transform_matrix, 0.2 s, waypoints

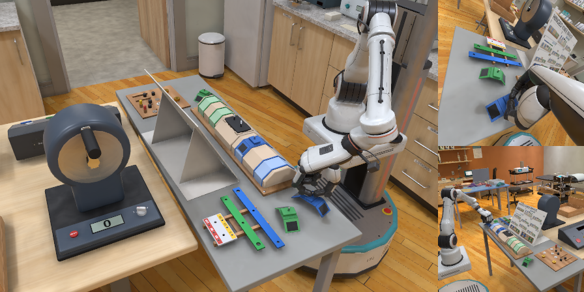R 494 370 35, 0 0 -100, 82 -57 0, 0, tips 25 55 154, 27 77 156, 9 61 99, -14 57 88, -30 56 79. Base. Camera 1108 1013 825, -34 -73 -59, -91 41 2
matrix: 0.572 0.821 0.000 0.494 0.821 -0.572 0.004 0.370 0.003 -0.002 -1.000 0.035; gripper: 0.000; thumb: 0.025 0.055 0.154; index: 0.027 0.077 0.156; middle: 0.009 0.061 0.099; ring: -0.014 0.057 0.088; little: -0.030 0.056 0.079
base: 0.000 0.000 0.000

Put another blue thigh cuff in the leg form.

matrix: 0.571 0.821 0.000 0.494 0.821 -0.571 0.004 0.370 0.004 -0.002 -1.000 0.044; thumb: 0.025 0.057 0.153; index: 0.027 0.075 0.155; middle: 0.009 0.061 0.095; ring: -0.014 0.058 0.084; little: -0.029 0.057 0.076
